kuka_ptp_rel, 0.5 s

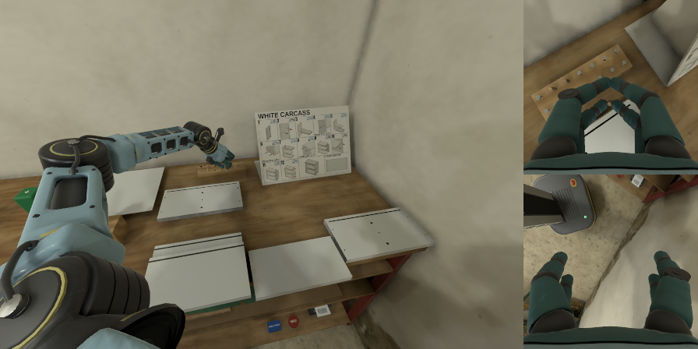R joints 108 70 -92 133 -76 97 -103, 345 -227 191, 0 0 -100, 97 -24 0, 112, tips 19 -66 131, 19 66 131, -19 66 131, -19 -66 131. L joints 106 77 -120 74 -87 43 -77, 576 571 99, 55 10 -83, 24 -97 5, 0, tips 19 6 130, 19 -7 130, -19 -12 131, -19 8 131. Torso joints 686. Base. Head 37 38. Camera 122 53 559, 63 47 -61, 60 -80 0

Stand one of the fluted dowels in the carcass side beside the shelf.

R: PTP_REL {A1 0.22, A2 -0.12, A3 0.17, A4 -0.20, A5 0.32, A6 0.24, A7 -0.02}
L: PTP_REL {A1 -1.34, A2 -1.39, A3 -0.56, A4 21.38, A5 -24.58, A6 -4.04, A7 32.17}
SET_torso({t1 -2.1})
